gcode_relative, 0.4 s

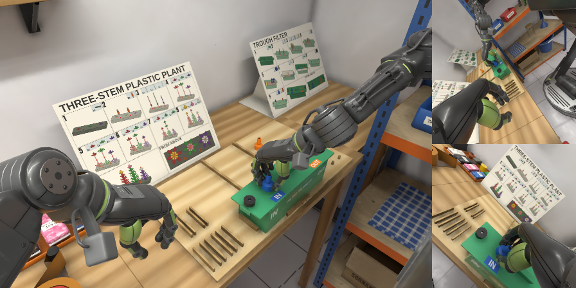R 403 -138 117, 0 0 -100, 98 21 0, 20, tips 16 31 124, 21 66 125, 4 66 125, -13 60 121, -28 63 109. L 388 184 201, -1 0 -100, -1 100 0, 20, tips 15 -30 124, 24 -64 126, 6 -65 126, -10 -40 66, -21 -39 60. Base. Camera 110 300 614, 59 -54 -60, -67 -74 0

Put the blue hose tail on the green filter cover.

T1 G91 G1 X3.2 Y2.2 Z-0.2 A0.2 B0.0 C-48.8 S5.4
T2 G91 G1 X0.2 Y0.4 Z-0.1 A0.0 B0.0 C0.0 S19.5
